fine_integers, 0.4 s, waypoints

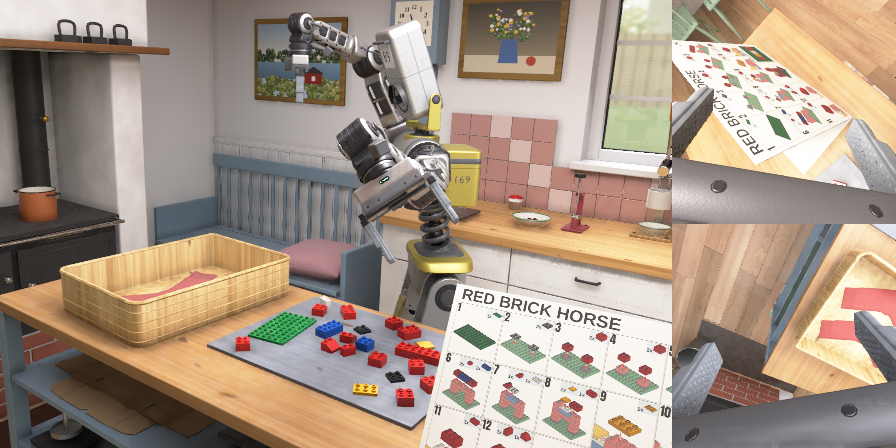R 399 -63 536, 0 0 -100, 0 100 0, 110. L 198 845 363, -46 60 -66, 82 1 -57, 110. Base. Camera 393 1793 618, -6 -97 -24, -100 5 3
39894,-6340,53608,12,31408,19,11000,19813,84483,36329,-17735,-14497,-326,11000,0,0,0

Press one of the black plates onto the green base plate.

39865,-6335,53616,12,31403,21,11000,16700,78726,34590,-18308,-19682,-1053,11000,-17,-6,2
